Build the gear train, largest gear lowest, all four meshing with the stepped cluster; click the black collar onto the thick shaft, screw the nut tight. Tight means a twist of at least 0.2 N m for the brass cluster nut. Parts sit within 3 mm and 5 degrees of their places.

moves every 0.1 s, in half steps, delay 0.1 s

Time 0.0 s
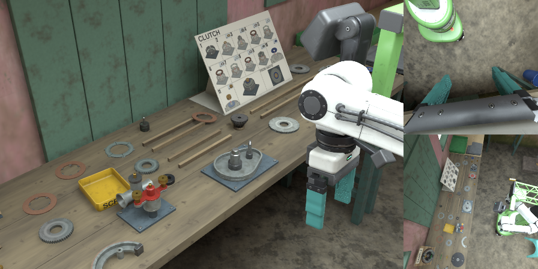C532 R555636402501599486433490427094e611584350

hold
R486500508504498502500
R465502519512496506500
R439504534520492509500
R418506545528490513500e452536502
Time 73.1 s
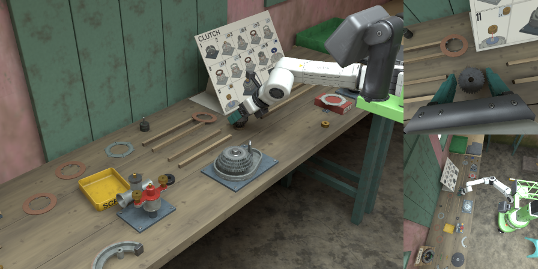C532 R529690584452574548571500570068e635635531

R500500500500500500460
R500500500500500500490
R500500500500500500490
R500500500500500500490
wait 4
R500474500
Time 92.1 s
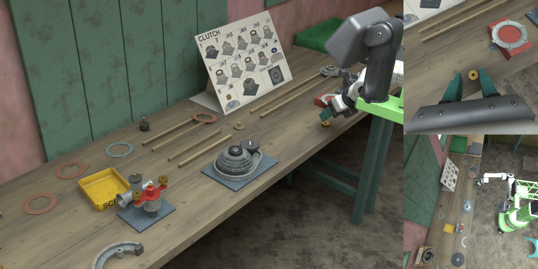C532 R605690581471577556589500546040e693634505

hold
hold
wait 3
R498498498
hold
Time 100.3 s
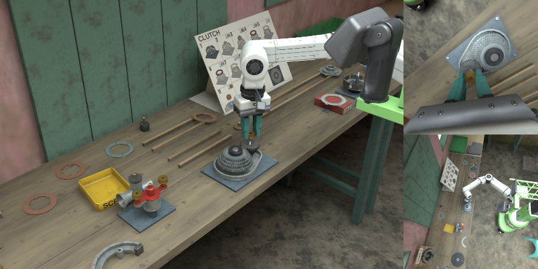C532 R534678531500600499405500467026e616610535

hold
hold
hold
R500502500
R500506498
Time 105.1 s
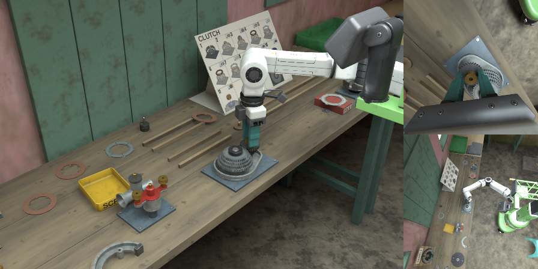C532 R534683532500600499531500405033e617626533

R500498500500390500500
R500498500500386500500e500490502
R500500498500386500500
R500500500500386500500
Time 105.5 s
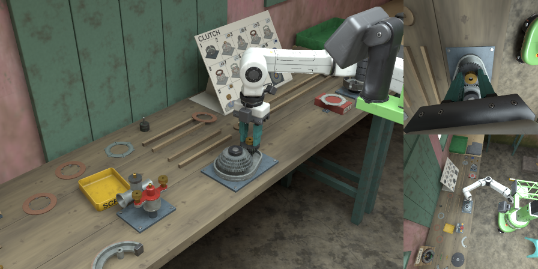C532 R534682532500600499586499450033e617623533

R500498500500386500500
R500498500500386500500
R500498498500386500500
R500500500500386500500
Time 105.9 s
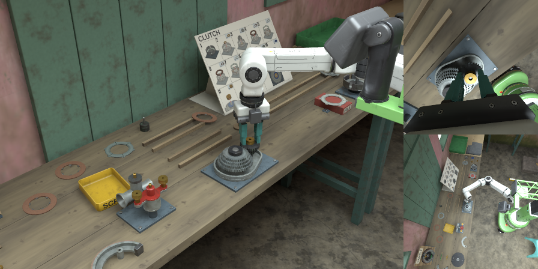C532 R534682532501600500595499531033e616620534

R500500500500386500500
R500500500498386500500e502498500
R500498500498386500500
R500500500500386500500
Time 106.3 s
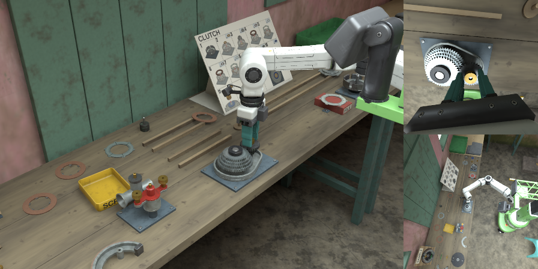C532 R534682532501600500541500591033e616618534

R500500500500386502500
R500498500500386500500
R502498500500386500500
R500500498500386500500
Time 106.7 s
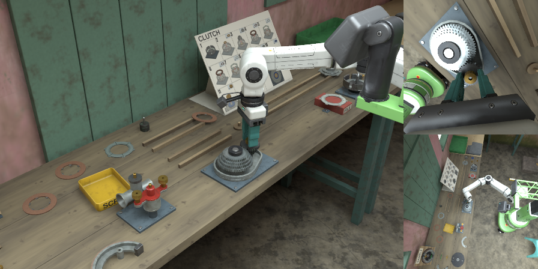C532 R534682532500600501460500591033e616616534

R500500500500386500500
R500498500500386500500e498502500
R500498500500386500500
R500500500500386500500
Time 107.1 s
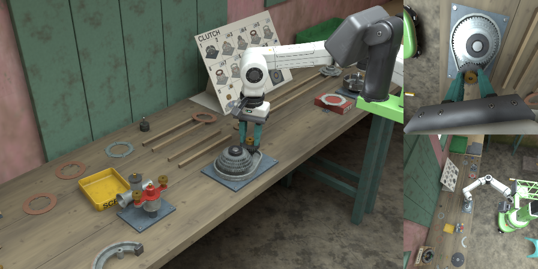C532 R534682532500600501405500531033e616614534

R500498500500386500500
R500500498500388500500
R500500498500388500500
R500500500500394500500
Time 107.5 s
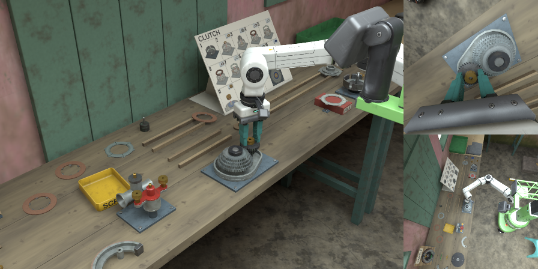C532 R534682532499600500413499451033e616613535

R500498500500432500500
R500498500500474500500
hold
R500500500500500500467
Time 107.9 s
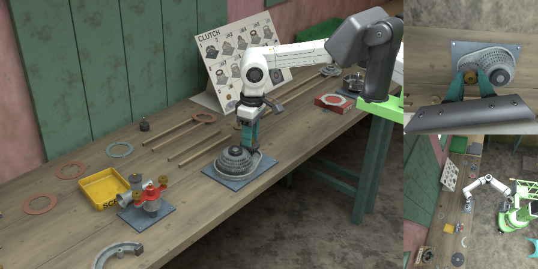C532 R534682532499600500448499414033e616612535

hold
hold
hold
hold
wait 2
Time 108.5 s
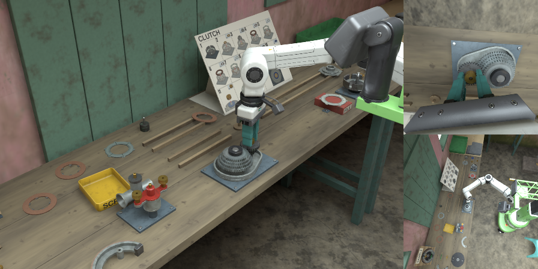C532 R534682532499600500448500414026e616612535

hold
R500498500500508500500
R500500500500546500500
R500500500500588500500e502508500
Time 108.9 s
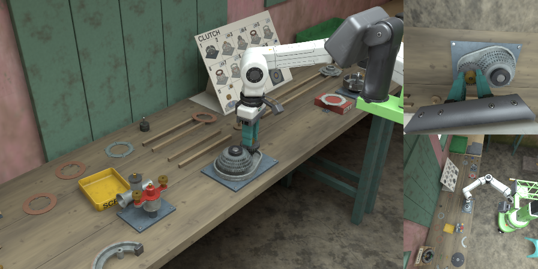C532 R534682532499600500443500418026e616612535

R500500500500610500500
R500500500500614500500
R500500498500614500500
R500500498500614500500
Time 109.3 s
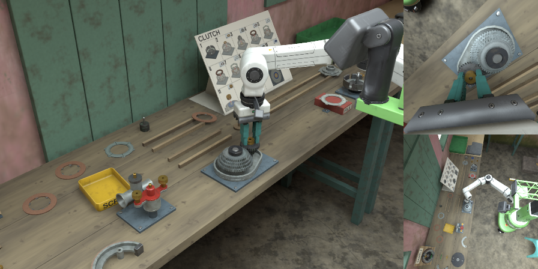C532 R534682532500600500402500482026e616613535

R500500498500614500500e500512498
R500500500500614500500
R500500500500614500500
R500500500500614500500
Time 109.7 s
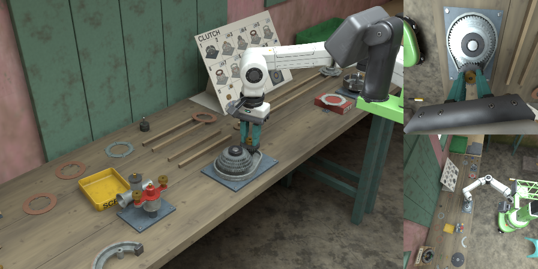C532 R534683532500600501421500561026e616615534

R500500500500614500500
R500500500500614502500
R500500500500614502500
R500500500500614500500e500516498
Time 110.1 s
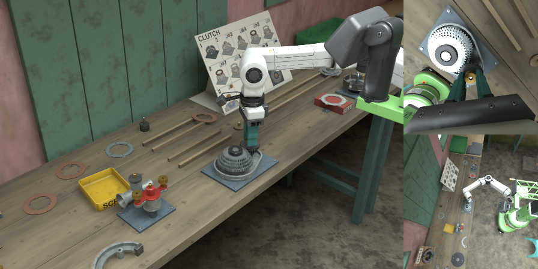C532 R534683532500600500492500600026e616616534

R500500500500614500500
R500500500500614500500
R500500500500614500500
R500500500500614500500
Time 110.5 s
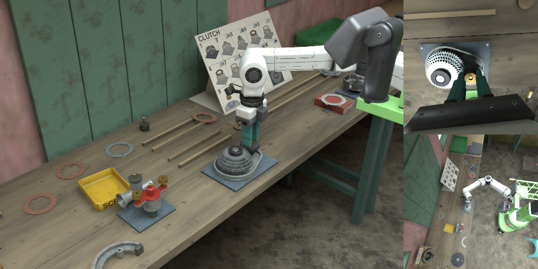C532 R534683532501600500569500573026e616619534

R500500500500614500500
R500500500500614500500
R500500500500614500500e498520496
R500500500500614500500
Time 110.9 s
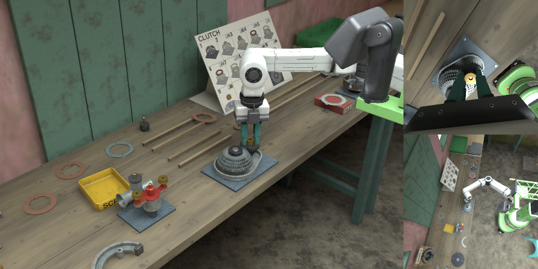C532 R534683532500600500600500498026e616621534

R500500500500614500500
R500500500500614500500
R500500500500616500500
R500500500500608500500
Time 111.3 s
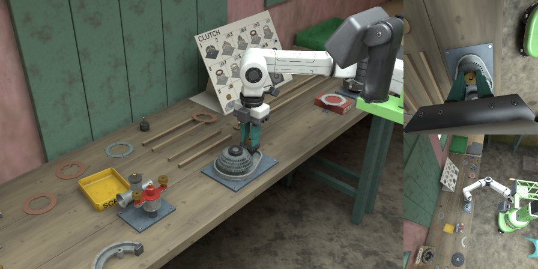C532 R534683532500600499565500424026e617624533

R500500500500568500500
hold
R500498500500504500500
hold
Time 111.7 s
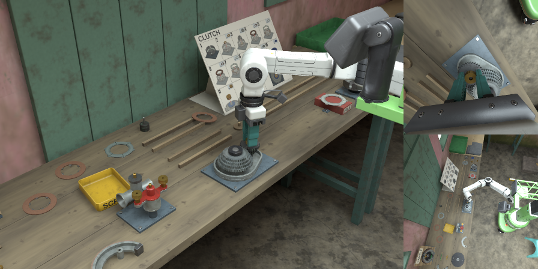C532 R534683532500600499530500404026e617626532

hold
R500498500500500500510
R500498500500500500507
hold
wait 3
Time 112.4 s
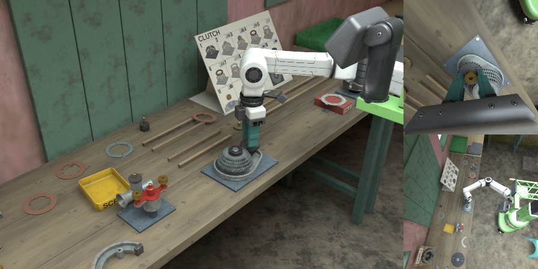C532 R534683532500600499529500404033e617626533

R502500498500492500500
R502500498500454500500
R500500500500412500500
R500500502500390500500
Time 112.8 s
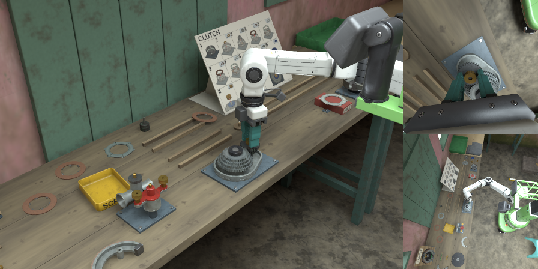C532 R534683531500600499550499413033e617625533

R500500500500386500500
R500498500500386500500e500490502
R500498500500386500500
R500500500500386500500
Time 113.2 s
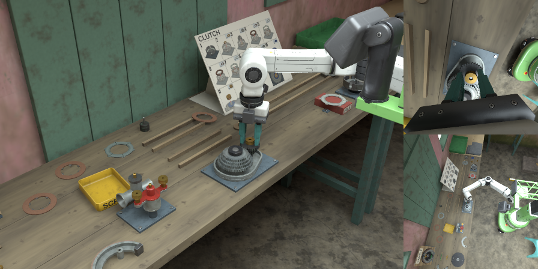C532 R534683532500600499598499479033e616622533

R500500498500386500500
R500498500500386500500
R500498500500386500500
R500500500500386502500
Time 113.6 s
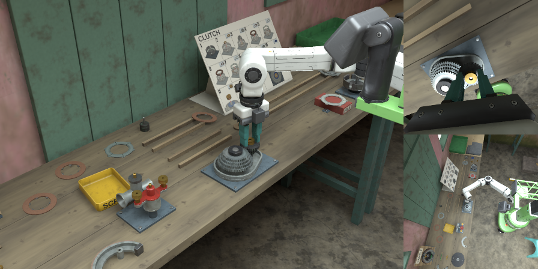C532 R534683532501600500581499559033e616619534

R500500500500386500500
R502498500500386500500e500498500
R500498500500386500500
R500500500500386500500
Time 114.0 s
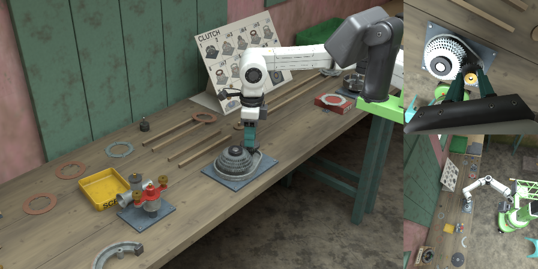C532 R534683532500600500511500599033e616617534

R500500500500386500500
R500500500500386500500
R500500500500386500500
R500498500500386500500
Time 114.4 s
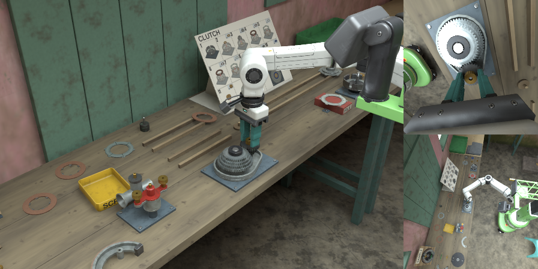C532 R534683532500600501433499575033e616615534

R500498500500386500500
R502500500500386500500e498502500
R500500498500386500500
R500500498500386500500
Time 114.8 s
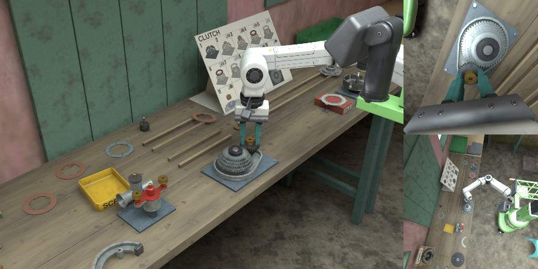C532 R534683532499600501400499500033e616614534

R500498500500386498500
R500498500500386498500
R500498500500394500500
R502500500500434500500
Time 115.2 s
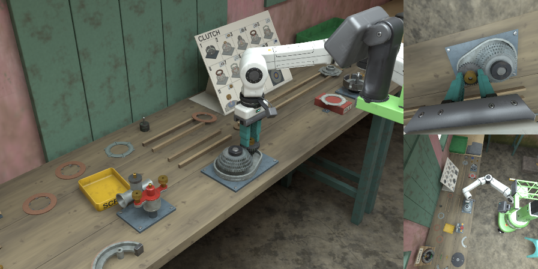C532 R534683532500600500432500426033e616613535

R502500500500476500500
R500498500500496500500
R500498500500500500467
hold
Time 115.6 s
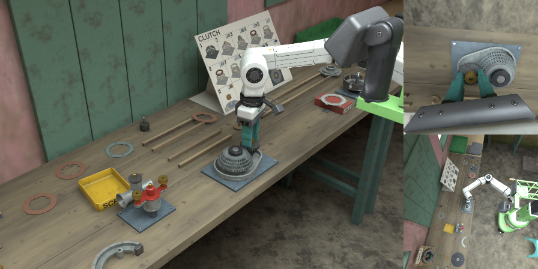C532 R534683532500600500449500414033e616612535

hold
hold
hold
hold
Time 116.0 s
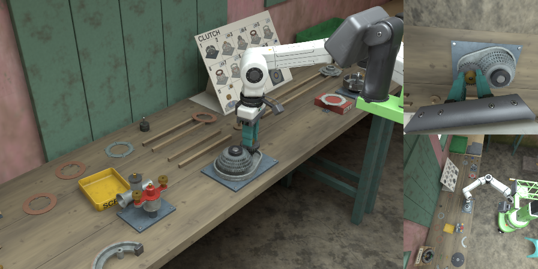C532 R534683532500600500448500414025e616612535

R500500500500508500500
R500500500500546500500
R500500500500588500500e504508500
R500500500500610500500
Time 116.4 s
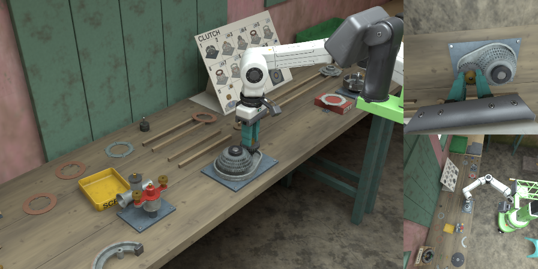C532 R534683532500600500430500428025e616612535

R500500500500614500500
R500500500500614500500
R500500500500614500500
R500500500500614500500e500514498
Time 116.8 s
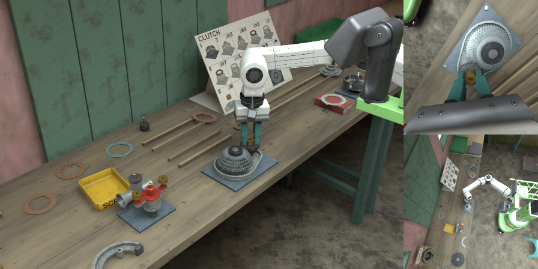C532 R534683532500600500400500503025e616613535

R500500500500614500500
R500500500500614500500
R500500500500614500500
R500500500500614500500
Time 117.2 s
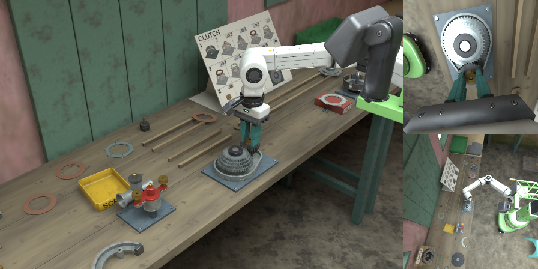C532 R534683532500600500435500576025e616615534

R500500500500614500500
R500500500500614500500
R500500500500614500500
R500500500500614500500e500516498
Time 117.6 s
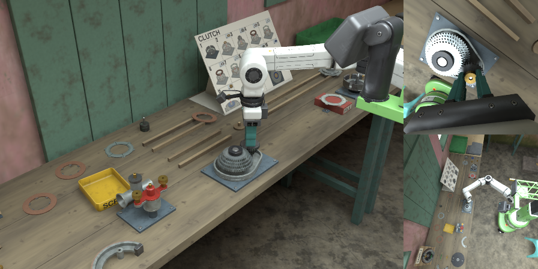C532 R534683532500600500513500599025e616617534

R500500500500614500500
R500500500500614500500
R500500500500614500500
R500500500500614500500
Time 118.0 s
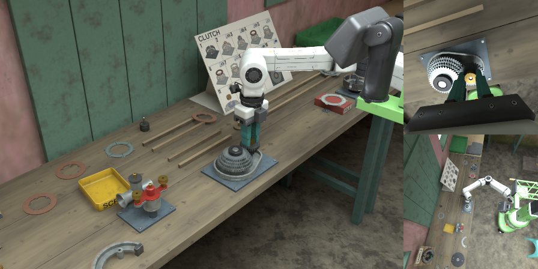C532 R534683532500600500582500557025e616619534

R500500500500614500500
R500500500500614500500
R500500500500614500500e498520496
R500500500500614500500
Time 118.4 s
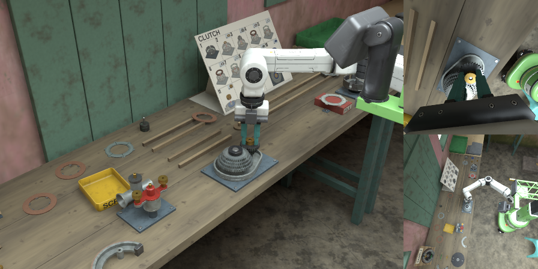C532 R534683532500600500597500477025e617621534

R500500500500614500500
R500500500500614500500
R500500500500606500500
R500500500500568500500
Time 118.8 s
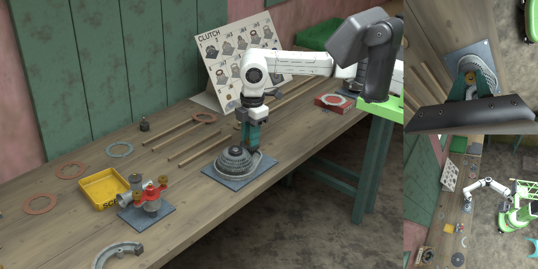C532 R534683532500600500549500413025e617625533

R500500500500526500500
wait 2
R500500500500500500510
R500500500500500500508
hold
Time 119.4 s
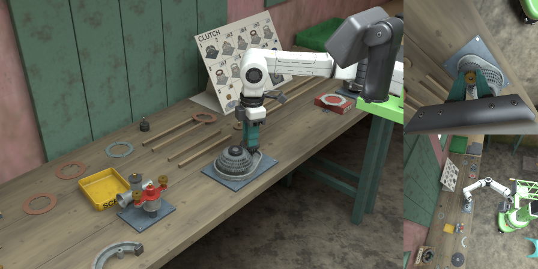C532 R534683532500600500530500404025e617626533

hold
R500500498500492500500
R500500498500454500500
R500498500500412500500
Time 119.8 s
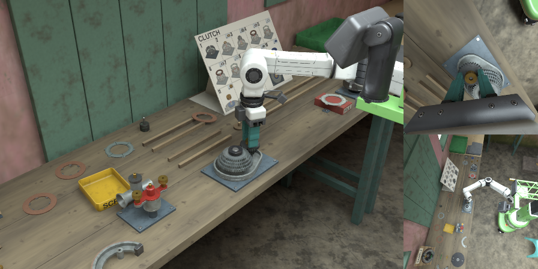C532 R534683532500600500532500405033e617626533

R500498500500390500500
R502498500500386500500
R500500500500386500500
R500500500500386500500e500490502
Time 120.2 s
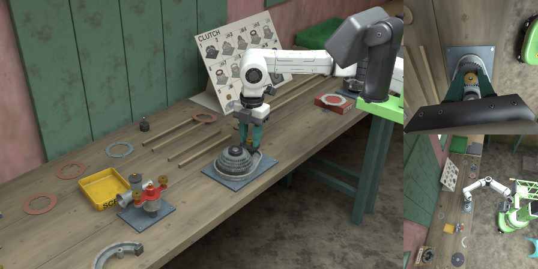C532 R534683531500600499587500450033e617623533

R500500500500386500500
R500498500500386500500
R500498500500386500500
R500500500500386500500
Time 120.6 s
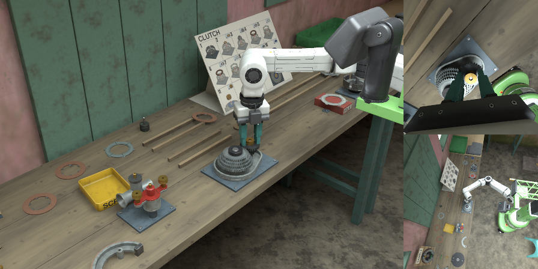C532 R534683532500600500595500531033e616620534

R502500500500386500500
R500498500500386500500e500498500
R500498500500386500500
R500500500500386500500
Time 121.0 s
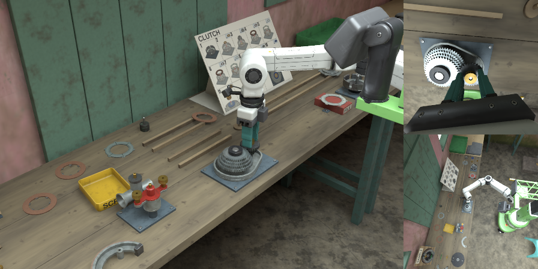C532 R534683532501600500541500591033e616618534

R500500500500386500500
R500498500500386500500
R500498498500386500500
R500500498500388500500
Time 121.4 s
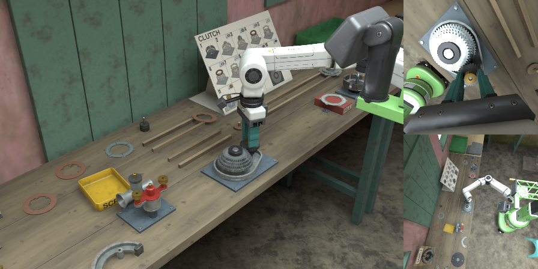C532 R534683532500600501459500591033e616616534

R500500500500388500500
R500498500498386500500
R500498500498386500500e500502500
R500500500500386500500
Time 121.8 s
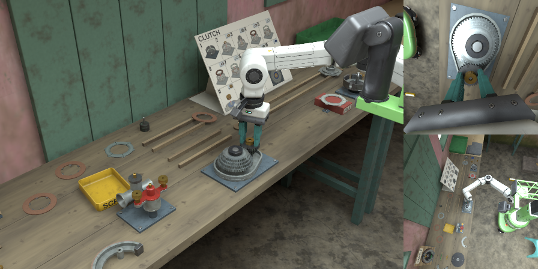C532 R534683532500600500405500532033e616614534

R502500500500386500500
R502498500500386500500
R500500500500386500500
R500500500500394500500
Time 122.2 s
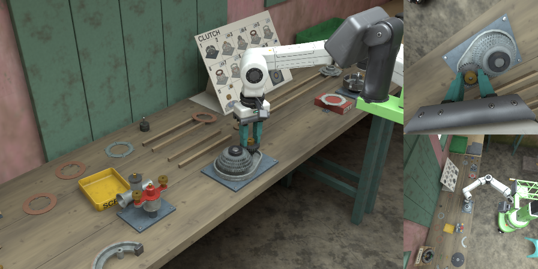C532 R534683532500600500413500451033e616613535

R500498500500432500500
R500498500500474500500
hold
R500500500500500500467
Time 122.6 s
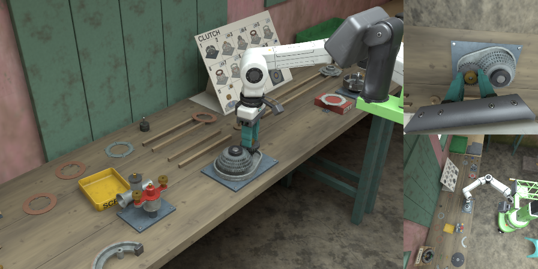C532 R534683532500600500449500414033e616612535

hold
hold
hold
hold
hold
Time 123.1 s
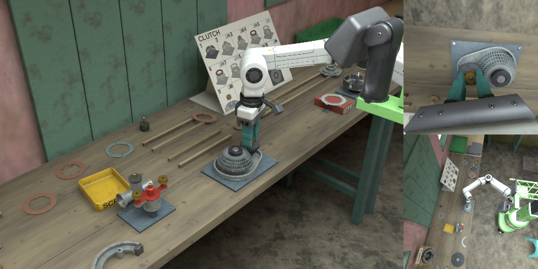C532 R534683532500600500449500414026e616612535

R500500498500508500500
R500500498500548500500
R500500500500588500500
R500500500500608500500e504508500
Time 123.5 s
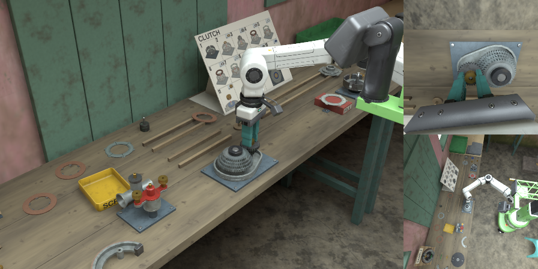C532 R534683532500600500437500422026e616612535

R500500500500614500500
R500500498500614500500
R500500498500614500500
R500500498500614500500e498512498
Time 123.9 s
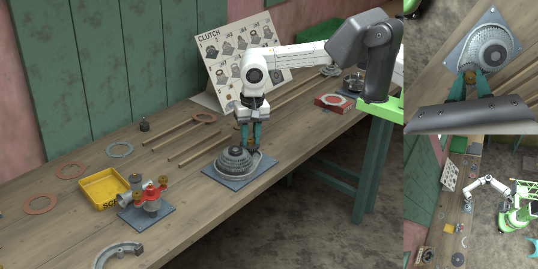C532 R534683532500600500400500492026e616614535

R500500498500614500500
R500500498500614500500
R500500498500614500500
R500500500500614500500
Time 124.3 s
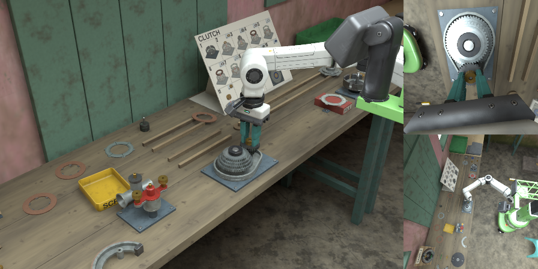C532 R534683532500600501428500569026e616615534

R500500500500614500500
R500500500500614500500
R498500500500614500500e500514498
R498500500500614500500
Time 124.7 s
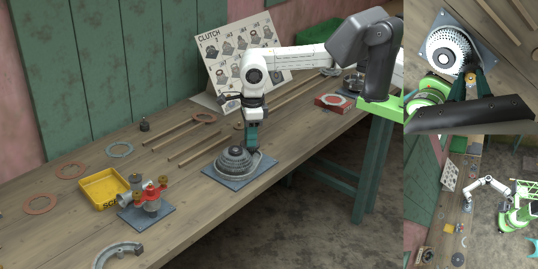C532 R534683532500600500502500600026e616616534

R498500500500614500500
R500500500500614500500
R500500500500614500500
R500500500500616500500
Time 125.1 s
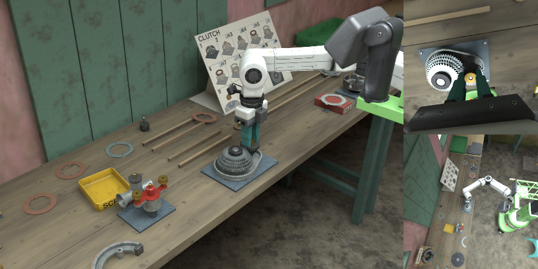C532 R534683532501600500576500565026e616619534

R500500500500616500500e504516498
R500500500500614500500
R500500500502614500500
R500500500502614500500
